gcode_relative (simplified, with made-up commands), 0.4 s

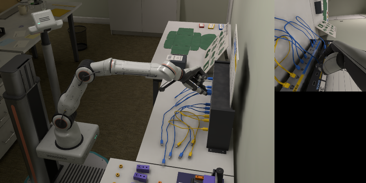R 824 189 197, 77 1 -64, 0 100 0, 0, tips 22 55 176, 23 81 178, 9 63 97, -14 59 85, -30 57 77. Base. Camera 846 -1270 1144, -22 81 -55, 97 24 -3

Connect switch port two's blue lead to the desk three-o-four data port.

G91 G1 X0.4 Y-0.2 Z0.1 A0.0 B0.0 C0.0 S4.8
M100 (thumb) -0.1 -1.8 -0.4
M100 (index) 0.0 0.5 0.3
M100 (middle) -0.9 -1.7 6.1
M100 (ring) 0.2 1.0 3.9
M100 (little) -1.1 0.2 3.2
